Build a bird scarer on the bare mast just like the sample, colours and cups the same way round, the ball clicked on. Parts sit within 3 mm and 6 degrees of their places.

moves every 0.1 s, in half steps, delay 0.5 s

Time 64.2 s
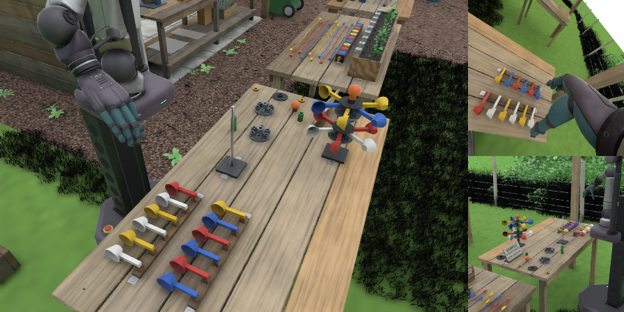C541 R441610398500600500580500440096t515488623i521606624m504606625r487607622l472604602e409535496

hold
R498500500 B499501505
B496503517
B492506532
B489509547
B486512559
R500498504 B484513566
B483513568
B483512567
B485511562
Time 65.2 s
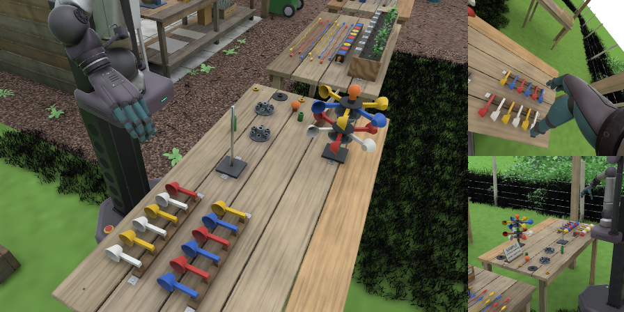C541 R447611403500600500584500446096t515488623i521606624m504606625r487607622l472604602e409535498

B488509552
B491507539
B494505524
hold
hold
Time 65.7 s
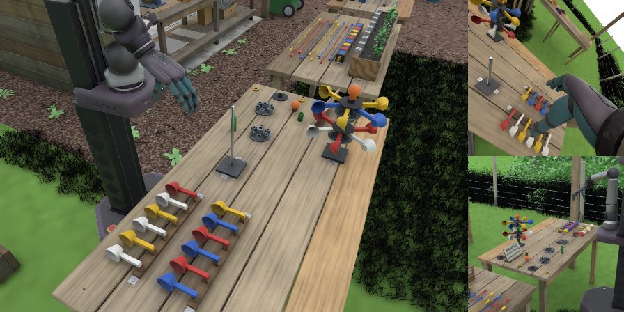C541 R468610430500600500595500468096t515488623i521606624m504606625r487607622l472604602e407535512

hold
hold
hold
hold
Rm500497500
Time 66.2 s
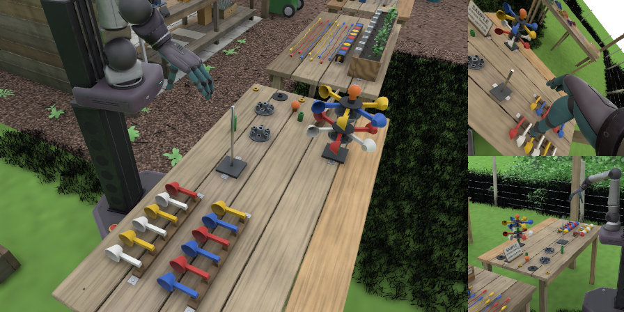C541 R474610443500600500598500478096t515488623i521606624m504606625r487607622l472604602e405535519

Ri498500500m500480498r500487501l500497502
Ri496500500m500453483r500460494l502476507
Ri495500500m502444459r502439468l506444494
Rm503461454r503449451l507439465
Ri498500500m502485467r502476453l504462454
Rr501496474l501491465
